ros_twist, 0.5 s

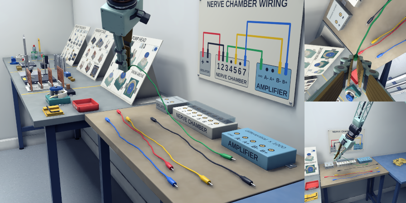R 764 429 214, 18 50 -85, -74 -50 -46, 10. Camera 365 -687 405, 40 88 -27, 91 -41 -1

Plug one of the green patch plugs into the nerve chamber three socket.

twist: {linear: {x: 0.099, y: -0.069, z: -0.026}, angular: {x: -0.42, y: -0.45, z: 0.36}}
gripper: {position: 0.000}
